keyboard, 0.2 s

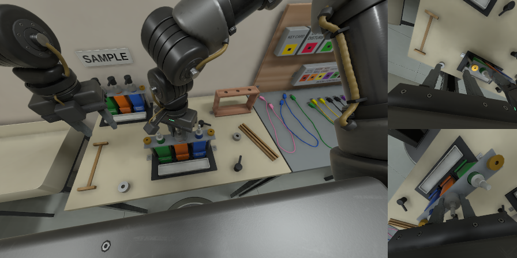R -50 373 243, 0 100 0, -92 0 38, 35. L -251 281 206, 0 100 0, 92 -1 38, 53. Base. Camera 1316, 0 81 58, 100 0 0

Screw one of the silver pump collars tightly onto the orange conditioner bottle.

R> a1 e10 x4
